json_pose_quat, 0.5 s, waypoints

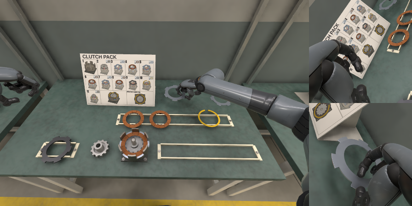R 669 -214 78, 3 6 -100, 80 59 6, 7, tips 16 29 108, 25 61 110, 6 45 63, -13 42 57. L 470 399 313, 0 0 -100, -76 65 0, 12, tips 17 -26 108, 26 -66 109, 6 -44 74, -13 -41 67. Base. Camera 129 -6 632, 67 -5 -74, -7 -100 0
{"right": {"position": [0.669, -0.214, 0.078], "rotation": [0.000, 0.450, 0.893, 0.033], "gripper": 0.007, "thumb": [0.016, 0.029, 0.108], "index": [0.025, 0.061, 0.110], "middle": [0.006, 0.045, 0.063], "ring": [-0.013, 0.042, 0.057]}, "left": {"position": [0.470, 0.399, 0.313], "rotation": [0.002, -0.421, 0.907, 0.000], "gripper": 0.012, "thumb": [0.017, -0.026, 0.108], "index": [0.026, -0.066, 0.109], "middle": [0.006, -0.044, 0.074], "ring": [-0.013, -0.041, 0.067]}, "base": [0.000, 0.000, 0.000]}

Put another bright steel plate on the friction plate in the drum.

{"right": {"position": [0.523, -0.098, 0.096], "rotation": [-0.010, 0.291, 0.953, 0.080], "gripper": 0.000, "thumb": [0.020, 0.050, 0.097], "index": [0.024, 0.040, 0.095], "middle": [0.006, 0.045, 0.064]}, "left": {"position": [0.469, 0.399, 0.313], "rotation": [0.003, -0.421, 0.907, 0.000], "index": [0.026, -0.067, 0.109], "ring": [-0.013, -0.041, 0.066]}}
